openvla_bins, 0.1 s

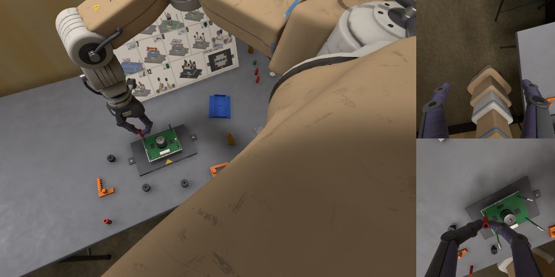R -210 -23 607, 1 50 87, 99 9 -7, 6, tips 0 -11 145, 0 11 146. L -460 390 234, 0 50 86, -22 -84 49, 126, tips 0 75 146, 0 -74 147. Base. Head -54 60. Camera 616, 0 -50 -87

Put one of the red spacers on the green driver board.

128 131 134 128 128 128 0 128 128 128 128 128 128 128 128 128 128 128 128 255 128 128 128 128 128 128 128 128 128 128 128
